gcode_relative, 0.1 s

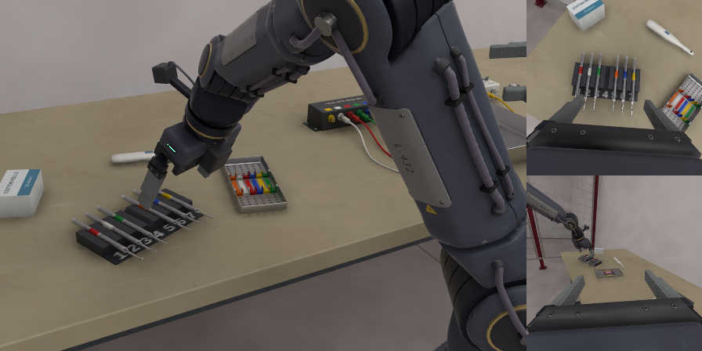R 383 -57 1090, 50 85 -13, 85 -46 25, 110. L 460 436 942, 42 24 -87, 51 -86 1, 110. Camera -274 605 1349, 82 -34 -46, -37 -93 3

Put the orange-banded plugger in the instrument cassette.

T1 G91 G1 X-0.2 Y0.3 Z0.3
T2 G91 G1 X-0.7 Y-1.7 Z-0.5 A0.2 B0.2 C-0.2 S110.0
